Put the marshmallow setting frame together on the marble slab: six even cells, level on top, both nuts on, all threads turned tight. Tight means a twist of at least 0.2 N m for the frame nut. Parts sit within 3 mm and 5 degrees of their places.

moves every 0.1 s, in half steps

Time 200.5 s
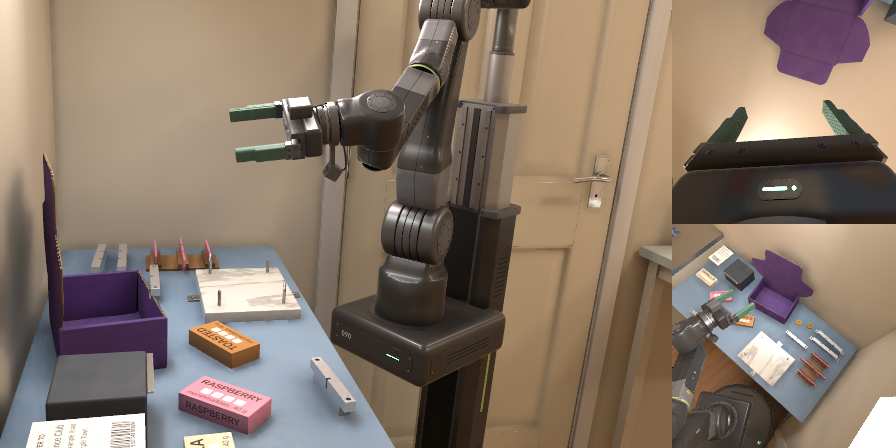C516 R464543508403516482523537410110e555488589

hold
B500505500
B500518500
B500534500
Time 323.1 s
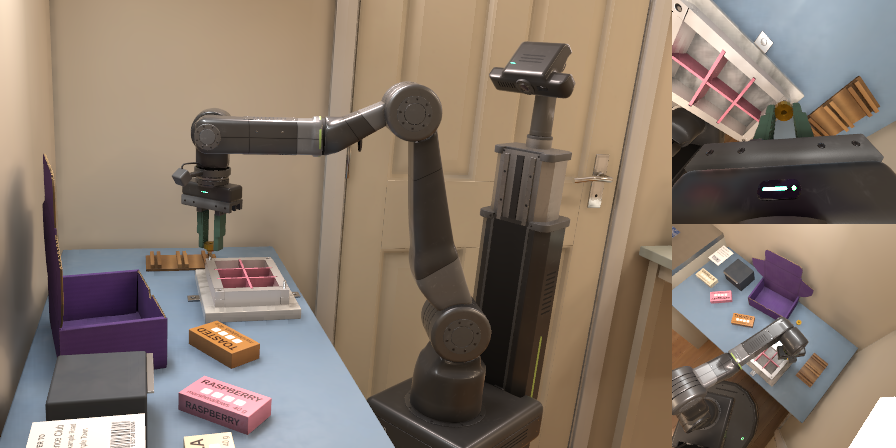C516 R446609564500600500409500541024e537533555

R502508498
R502508498
R502508500
R502508500
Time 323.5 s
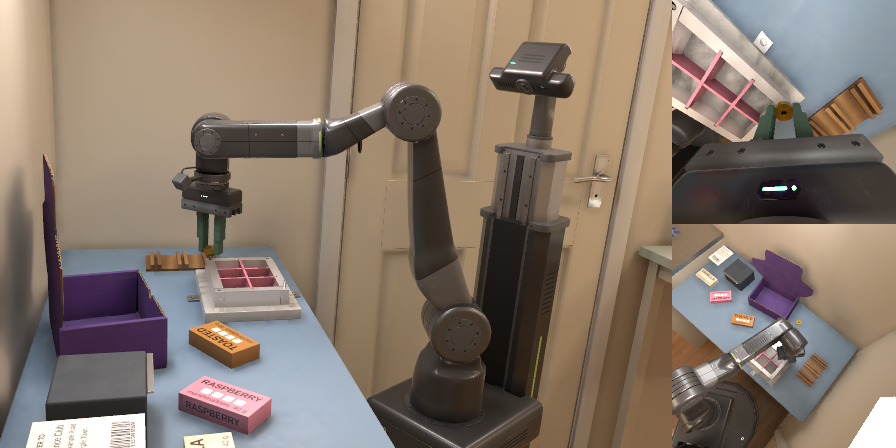C516 R446611564500600500409500541024e536533555

R502508500
R502506498
R502504498
hold
hold
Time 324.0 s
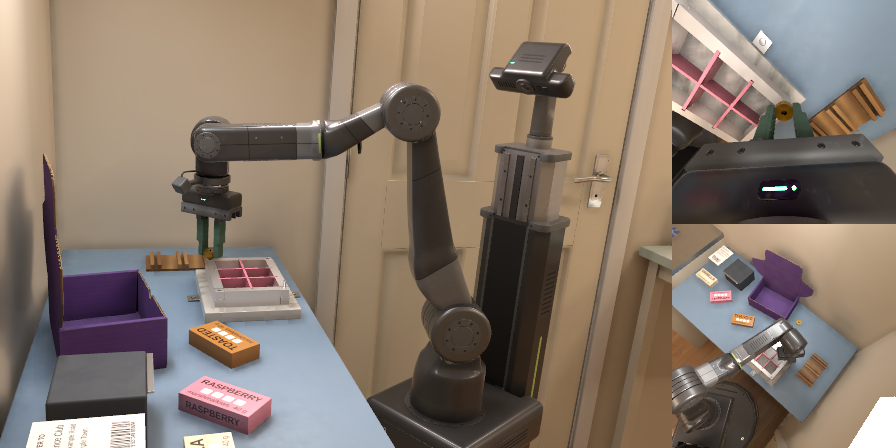C516 R446612564500600500409500541024e536534555

R502504500500548500500
R502504500500598500500
R502504500500614500500
R502504500502616500500
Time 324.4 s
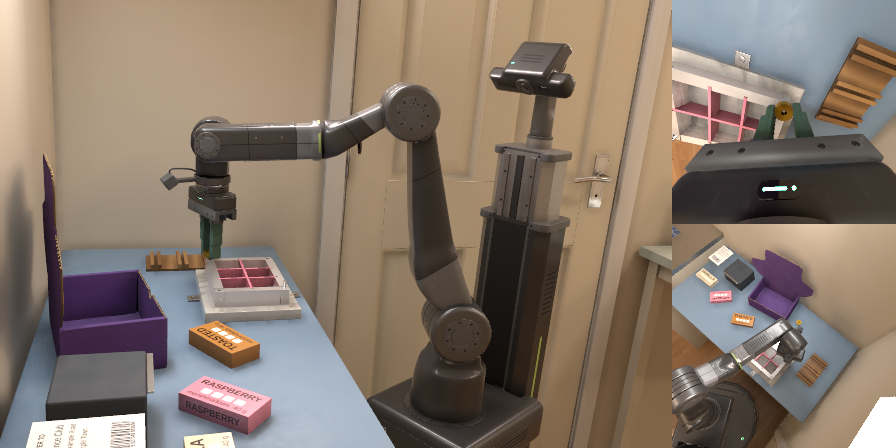C516 R446612564500600500445500584024e536534555

R502504500502616500500
R502504500500616500500
R502504500500618500500
R502504500500618500500
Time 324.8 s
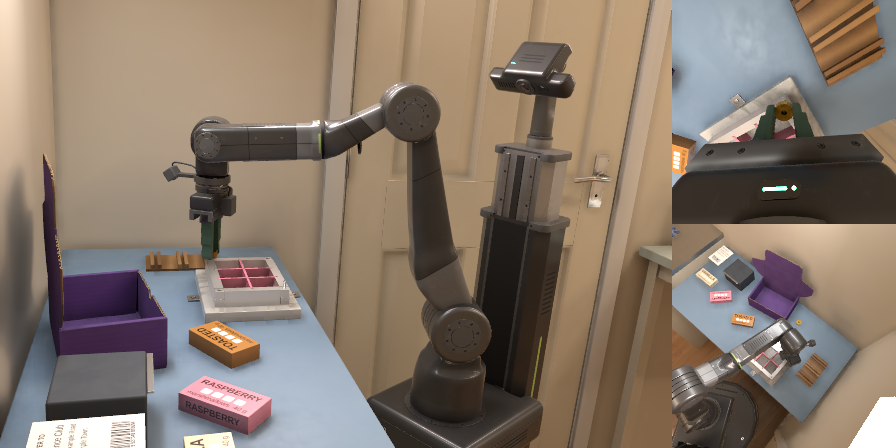C516 R446612564500600500529500596024e536534555

R502504500500616500500
R502504500500616500500
R502504500500616500500
R502504500500616500500
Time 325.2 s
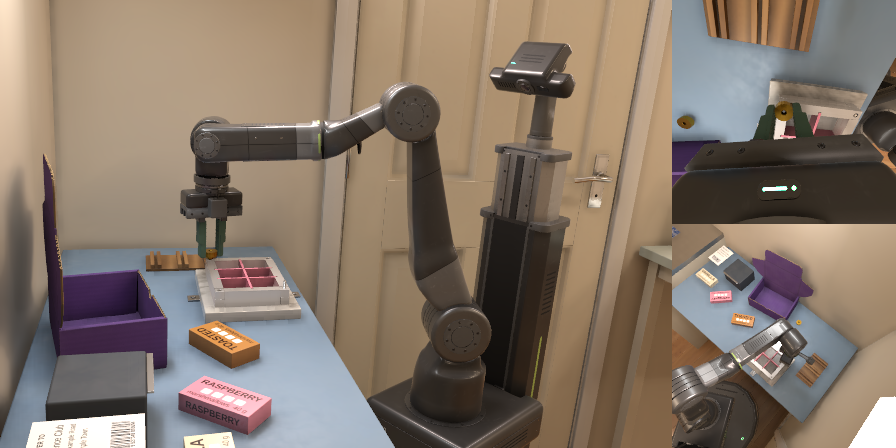C516 R446612564500600500592500539024e536534555

R502504500500616500500
R502504500500616500500
R502504500500618500500
R502504500500618500500
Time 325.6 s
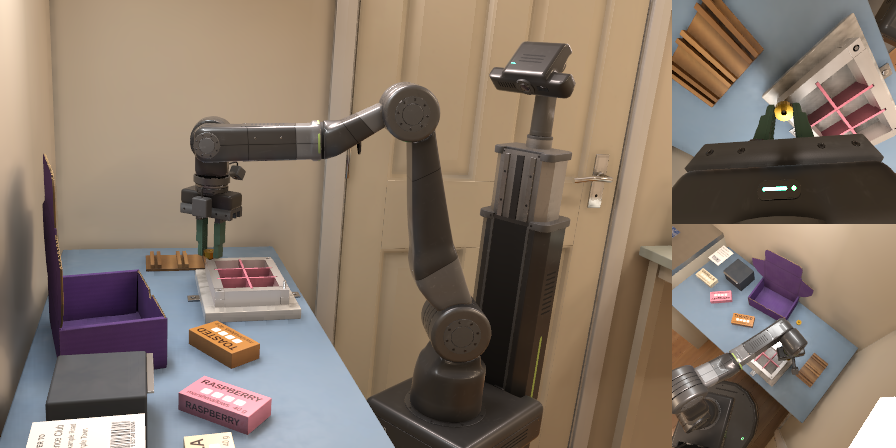C516 R446612564500600500589500454024e536534555

R502504500500616500500
R504504501500610500500
R504504501500574500500
R504504501500536500512
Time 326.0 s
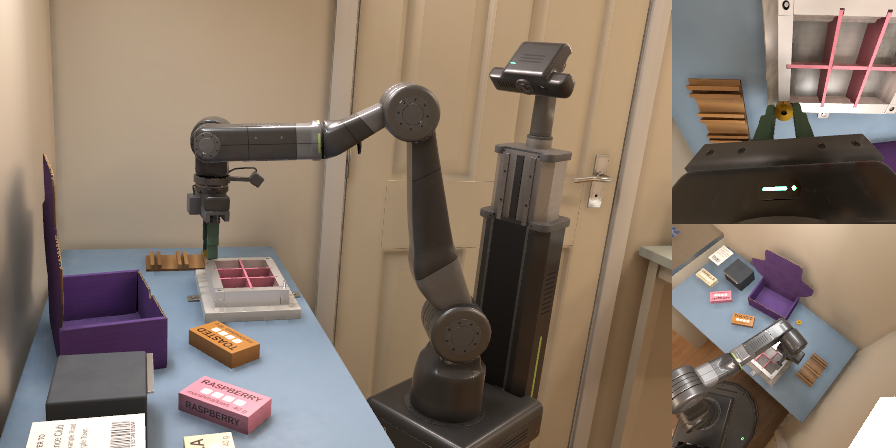C516 R446612564500600500535500406024e536534555

R504504501500514500500
hold
hold
hold
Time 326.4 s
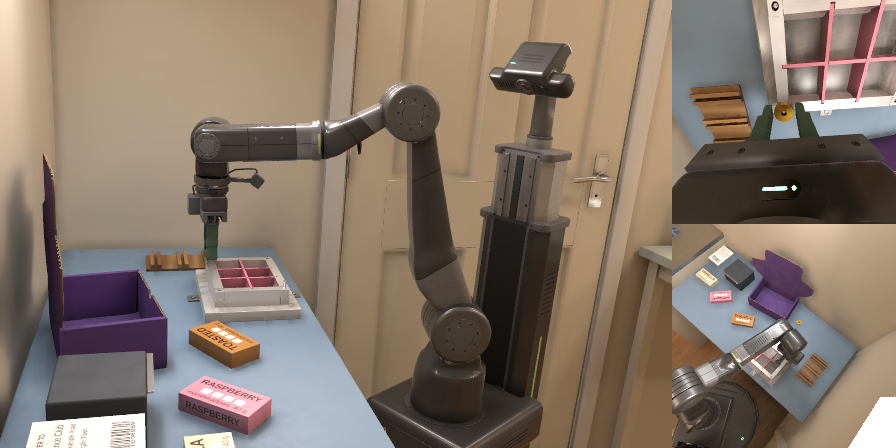C516 R446613564500600500529500404036e536534555

hold
R502498498500492500500
R502498498500454500500
R502498500500412500500
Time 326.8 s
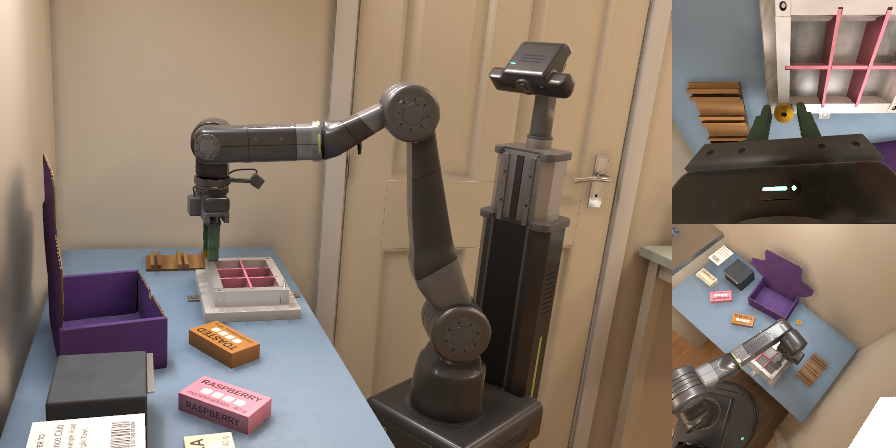C516 R446613564500600500543499410036e536534555

R502498500500394500500
R502498500500390500500
R502498498500390500500
R502500498500390500500
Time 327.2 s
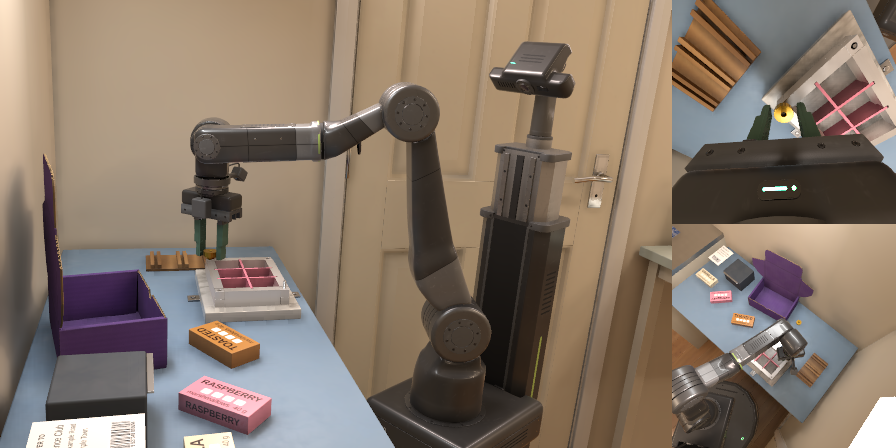C516 R446613564501600500595499470036e536534555

R502500500500390500500
R502498500500390500500
R502498500500390500500
R502498498500390500500
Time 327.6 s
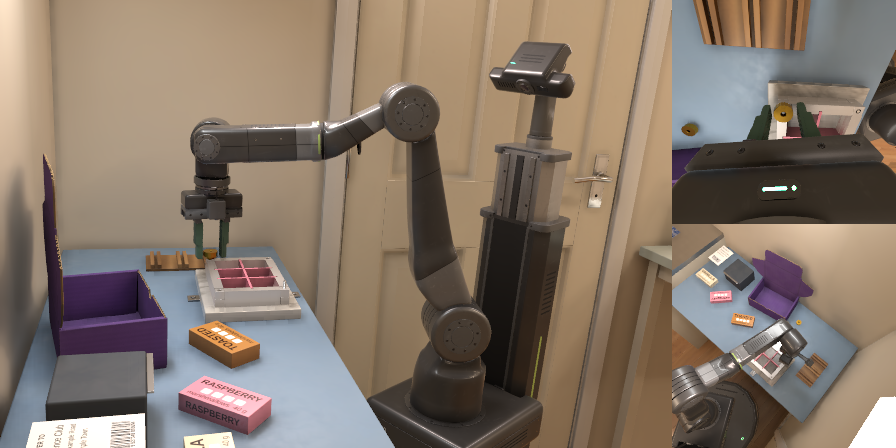C516 R446613564500600500586500551036e536534555

R502500498500390500500
R502500500500390500500
R502498500500390500500
R502498500500390500500
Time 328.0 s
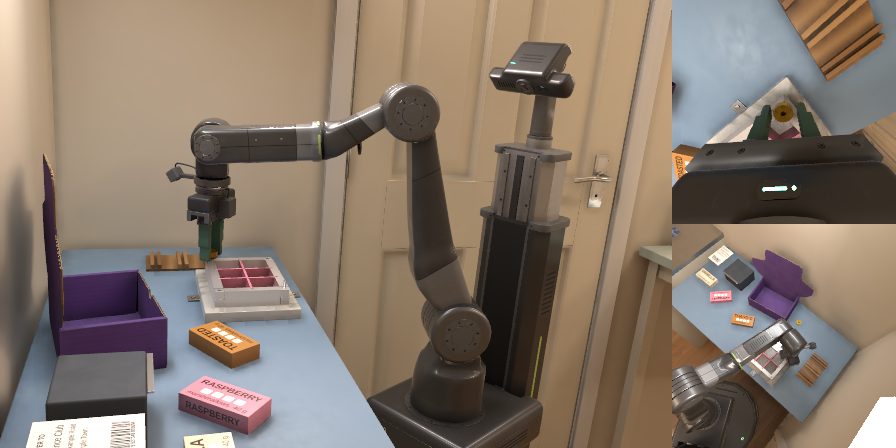C516 R446613564500600500530500595036e536534555

R500498498500390500500
R500498498500390500500
R502500500500390500500
R502500500500390500500
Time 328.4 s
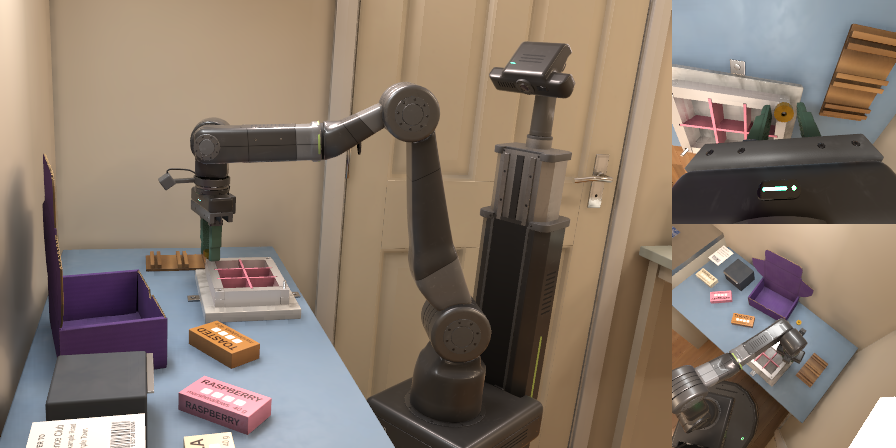C516 R446613564500600500441500580036e536534555

R502498498500390500500
R502498498500390500500
R502498500500390502500
R502498500500390502500
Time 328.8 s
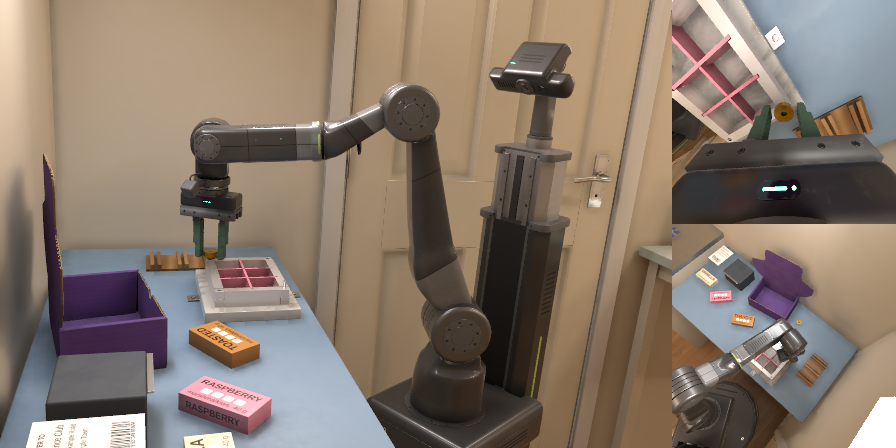C516 R446613564500600500402500520036e536534555

R502498498500390500500
R502500498500390500500
R502500500500390500500
R502498500500396500500
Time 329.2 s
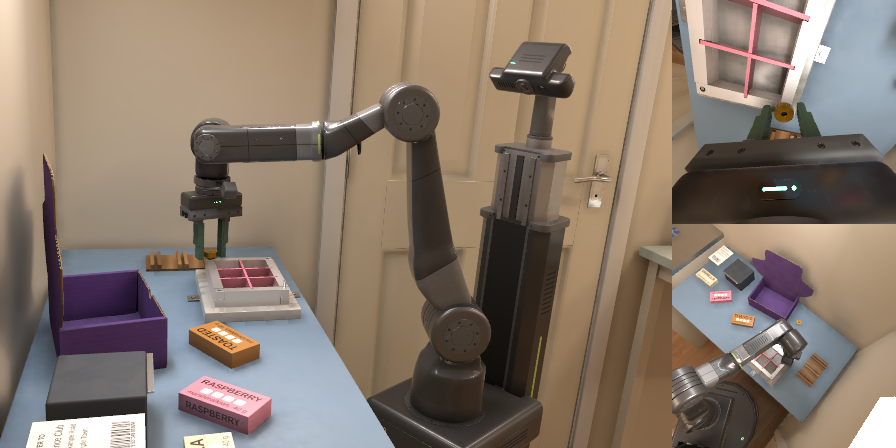C516 R446613564500600499419500441036e536534555

R502498498500430500500
R502498498500466502464
hold
R502498500500498500500
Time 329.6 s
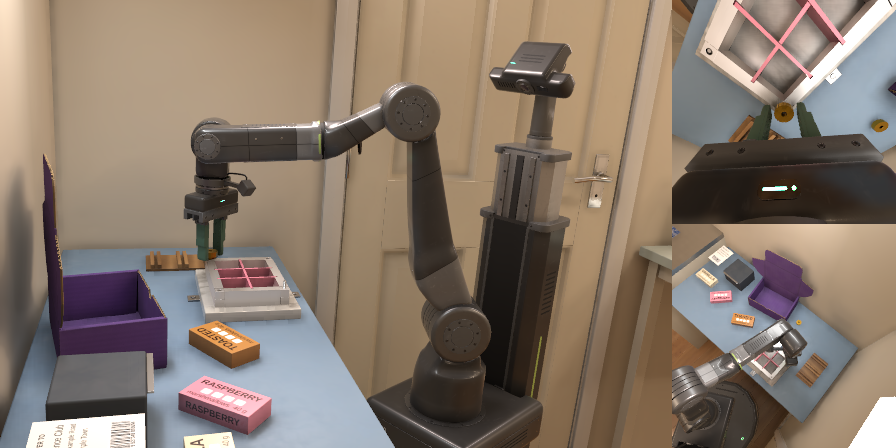C516 R446613564500600499453499412036e536534555

hold
hold
hold
hold
hold
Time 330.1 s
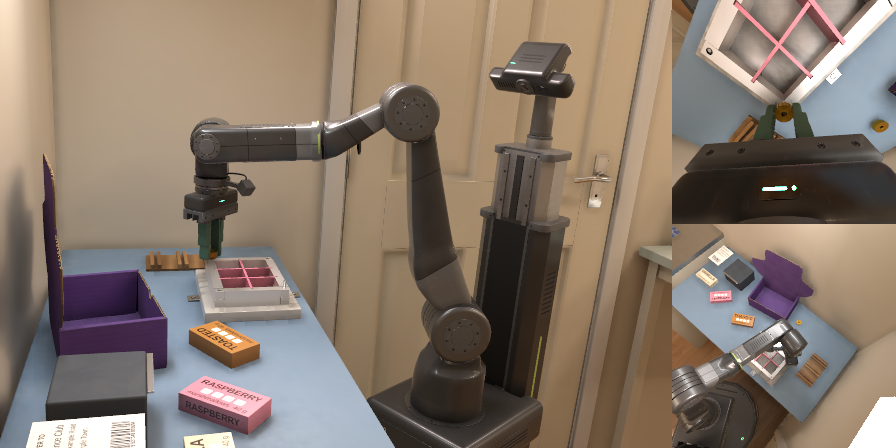C516 R446613564500600499453500412024e536534555

R502500500500546500500
R502500500500592500500
R502500500500610500500
R502500500502610500500
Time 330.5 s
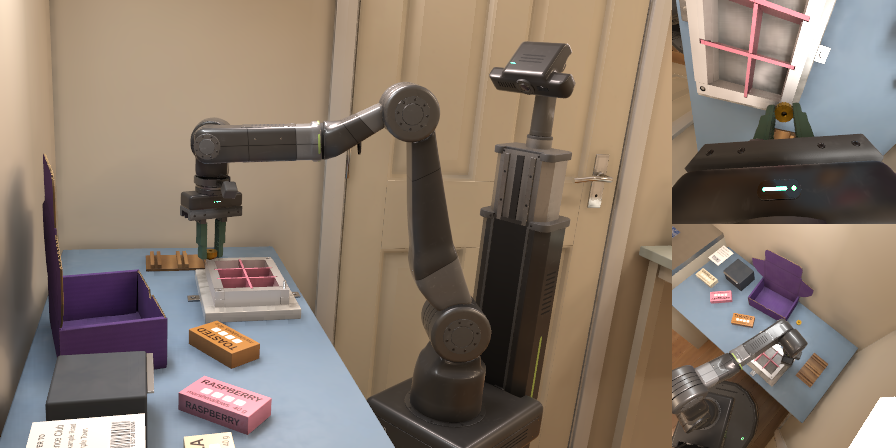C516 R446613564500600499414500449024e536534555

R502500500502610500500
R502500500500610500500
R502500500500610500500
R502500500500610500500
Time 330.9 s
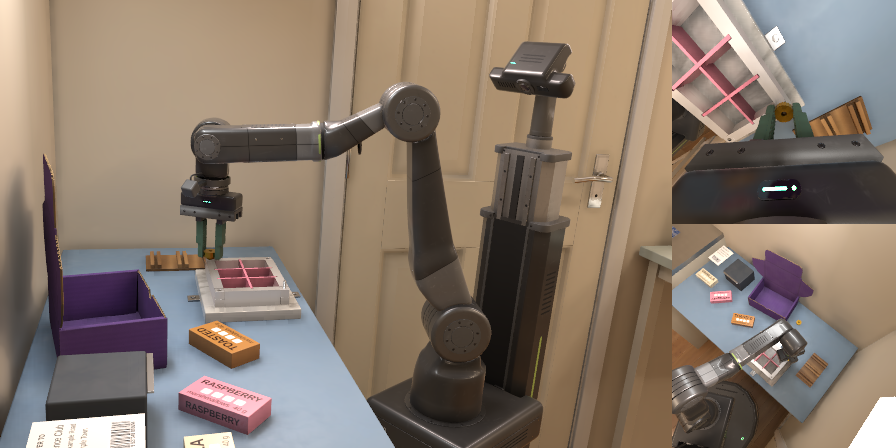C516 R446613564500600500405500530024e536534555

R502500500500610500500
R502500500500610500500
R502500500500610500500
R502500500500610500500
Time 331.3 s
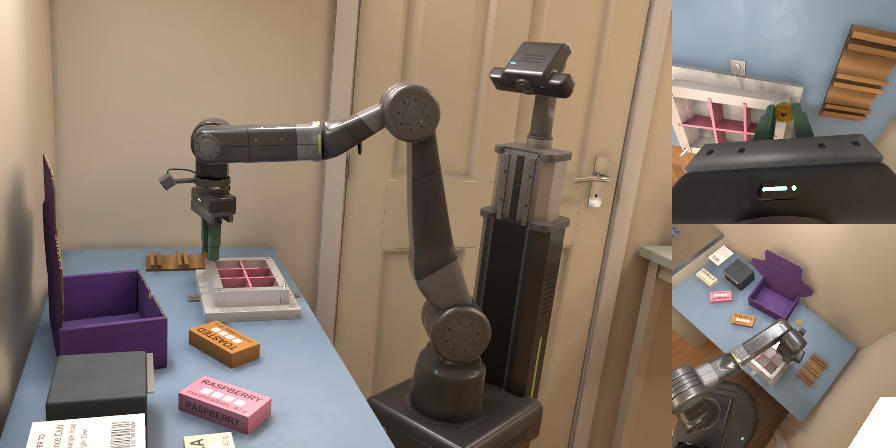C516 R446613564500600500458500591024e536534555

R502500500500612500500
R502500500500612500500
R502500500500610500500
R502500500500610500500
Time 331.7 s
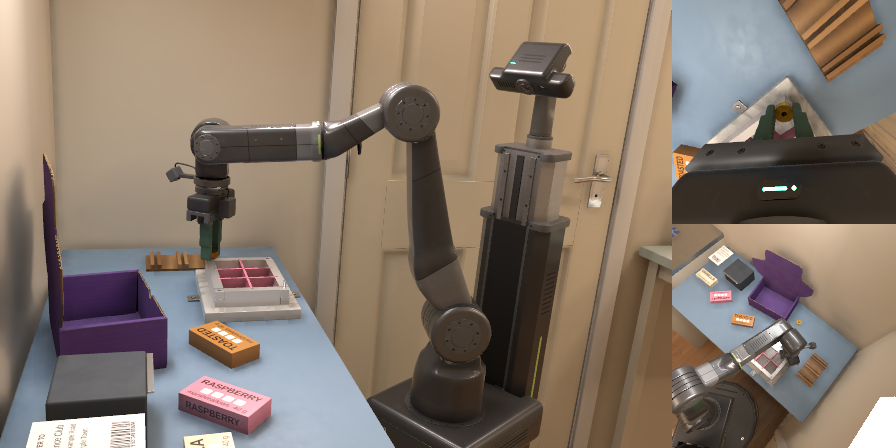C516 R446613564500600500540500592024e536534555

R502500500500610500500
R502500500500610500500
R502500500500610500500
R502500500500610500500
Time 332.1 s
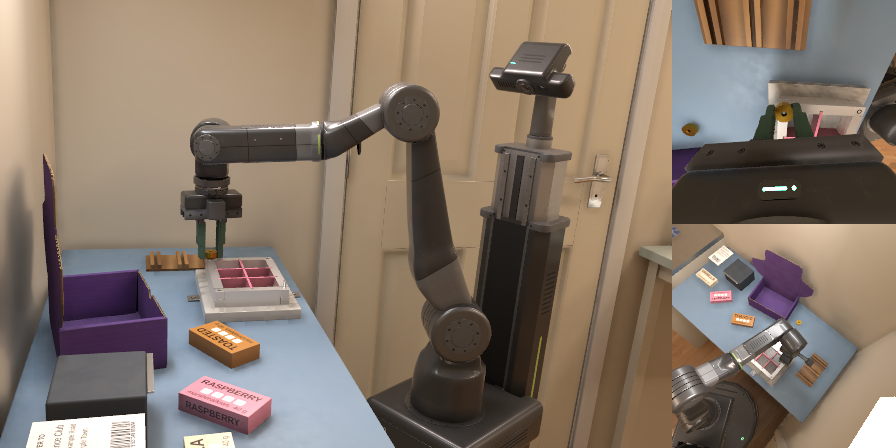C516 R446613564500600500595500532024e536534555

R502500500500610500500
R502500500500610500500
R502500500500610500500
R502500500500610500500
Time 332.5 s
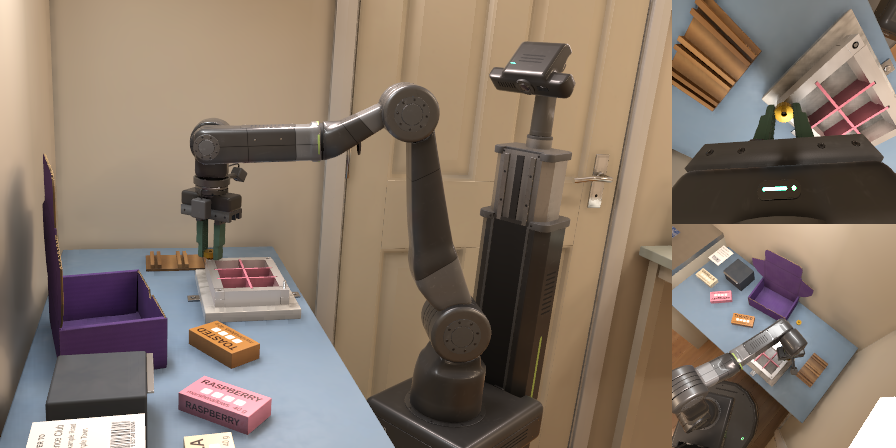C516 R446613564500600500587500451024e536534555

R502500500500610500500
R502500500500604500500
R502500500500572500500
R502500500500534500512
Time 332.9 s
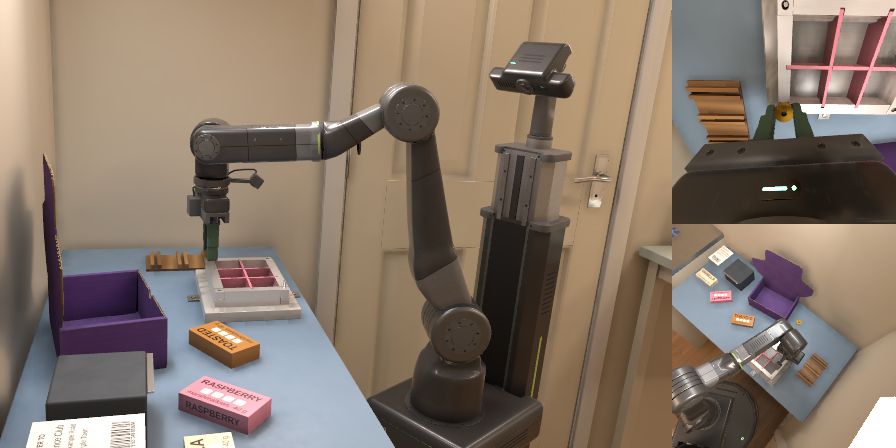C516 R446613564500600500534500406024e536534555

R502500500500512500500
hold
hold
hold
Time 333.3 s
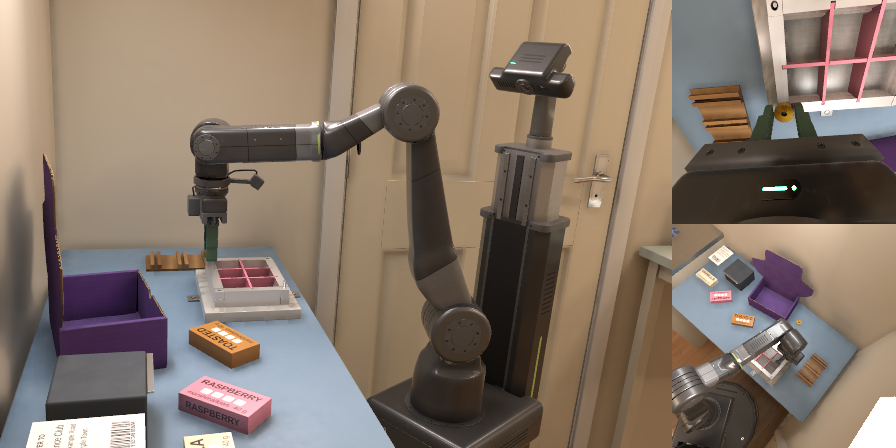C516 R446613564500600500529500404036e536534555

hold
R502498498500492500500
R502498498500454500500
R502498498500412500500
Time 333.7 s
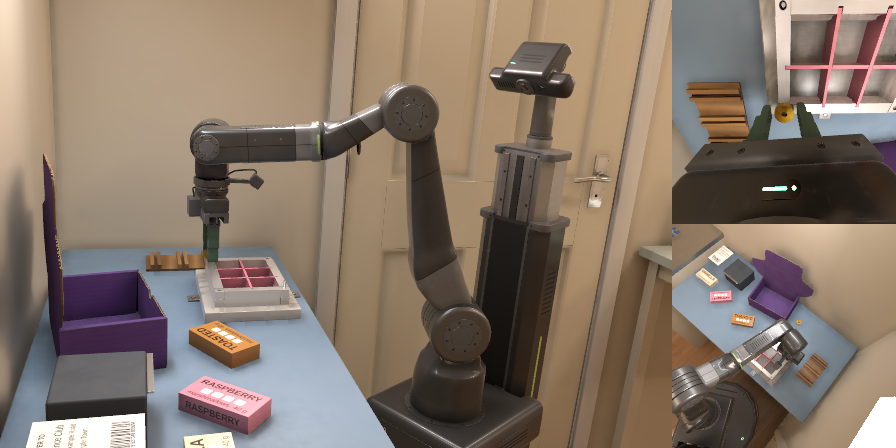C516 R446613564501600500543499410036e536534555

R502498500500394500500
R502498500500390500500
R502498500500390500500
R502500498500390500500
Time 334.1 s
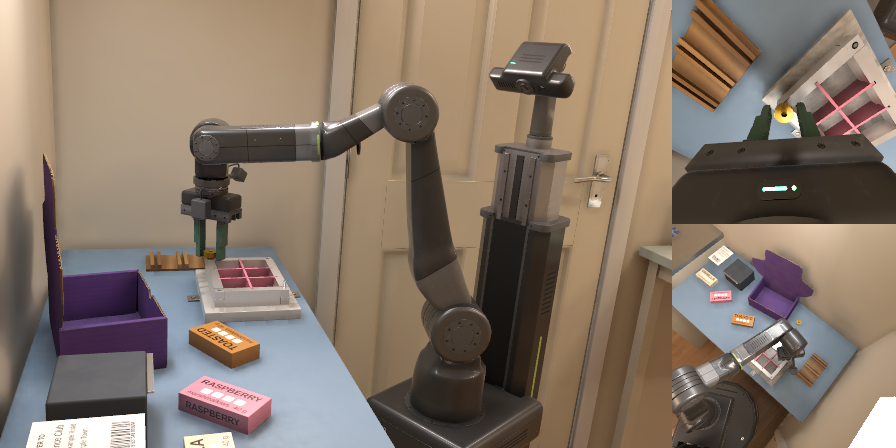C516 R446613564501600500595499470036e536534555

R502500498500390500500
R502498500500390500500
R502498500500390500500
R502498500500390500500
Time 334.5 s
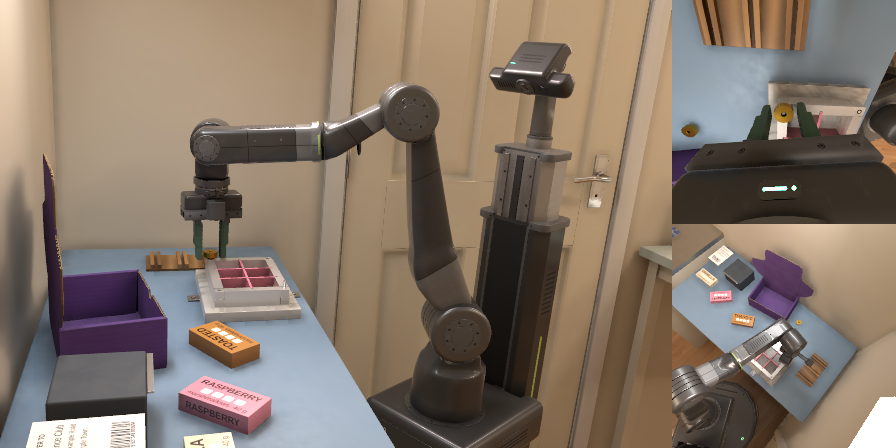C516 R446613564500600501586499550036e536534555

R502498498500390500500
R502498498500390500500
R502500500500390500500
R502500500500390500500
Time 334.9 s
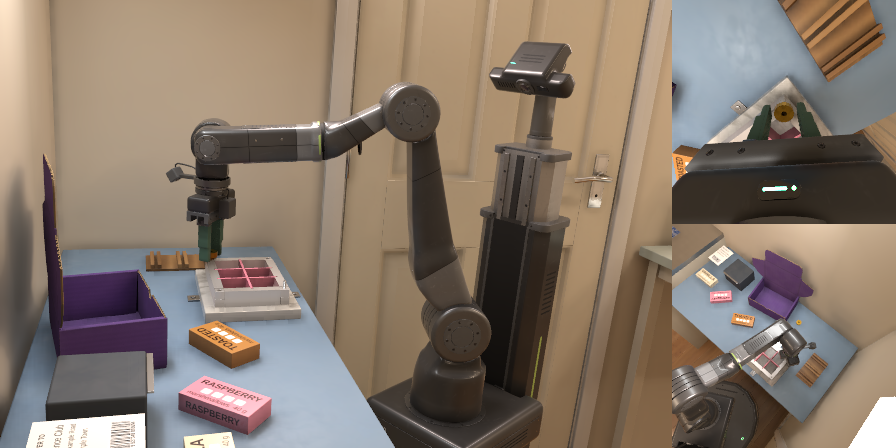C516 R446613564500600500520500598036e536534555

R502498500500390500500
R502498498500390500500
R502498498500390500500
R502500498500390500500
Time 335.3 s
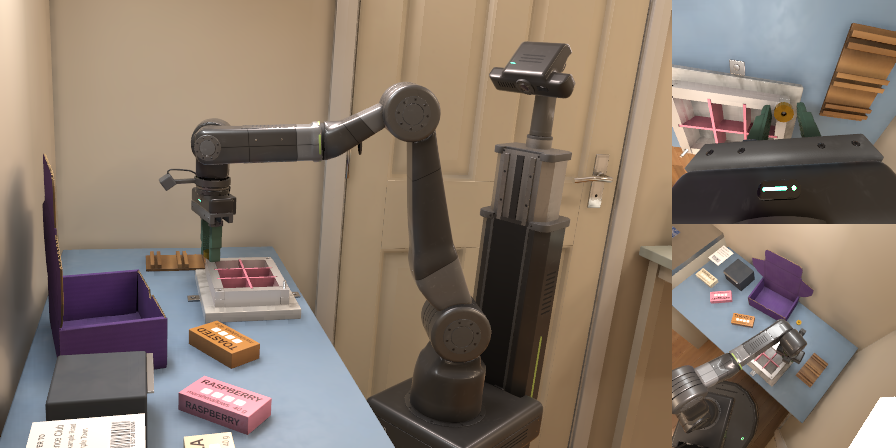C516 R446613564500600500441500581036e536534555

R502500500500390500500
R502498500502390500500
R502498500502390500500
R502498498500390500500
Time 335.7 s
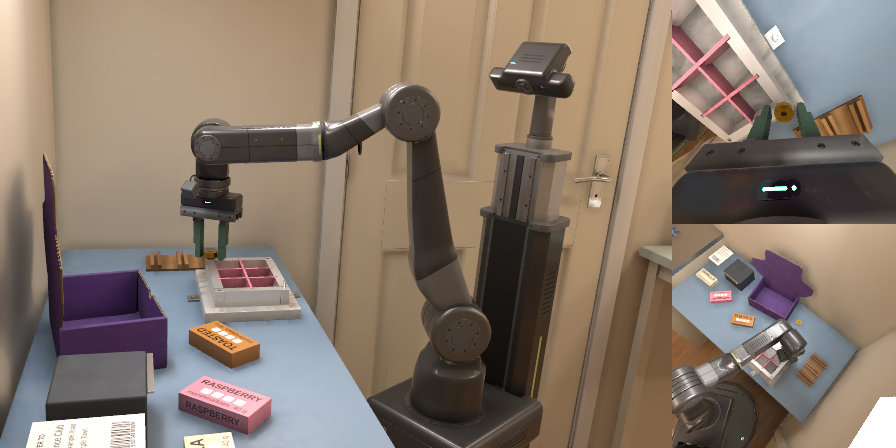C516 R446613564500600500401500510036e536534555

R502498498500390500500
R502498500500390500500
R502500500500390500500
R502500498500396500500
